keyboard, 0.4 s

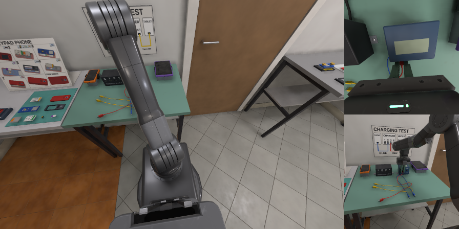R -260 501 687, 0 100 0, 99 0 13, 11. Base. Camera 1395, 0 80 60, 100 0 0

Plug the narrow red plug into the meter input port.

> a2 w9 x5
